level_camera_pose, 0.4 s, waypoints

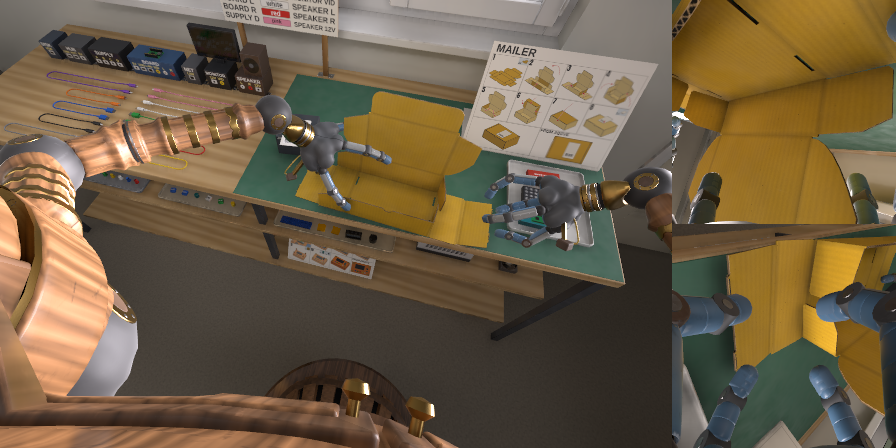R 409 696 453, -68 69 24, -27 -55 79, 80, tips 0 -50 179, 50 0 179, 0 49 179, -49 0 179. L 44 696 610, 65 75 13, -75 59 30, 195, tips 0 111 177, 117 0 175, 0 -111 178, -113 0 177. Base. Camera 1543, 0 85 52, 100 0 0
R602674363432569524473445579080t500500500i500500500m500500500r500500500 L511674402565575513425559530195t500500500i500500500m500500500r500500500 B500500500

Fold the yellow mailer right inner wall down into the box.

R602684363440577521472455585079i501499500 L512676402568573511428563530195t500501499i495500502r502499501
